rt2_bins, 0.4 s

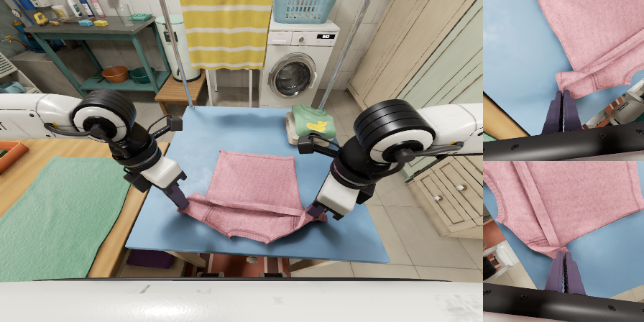R 297 -182 832, 0 0 -100, 80 -60 0, 5. L 317 156 828, -9 -15 -99, -50 -85 17, 4. Base. Head 0 52. Camera 145 0 1227, 61 0 -79, 0 -100 0

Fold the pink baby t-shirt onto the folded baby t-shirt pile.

0 126 127 125 128 128 128 243 127 129 126 127 128 130 255 128 128 128 128 128
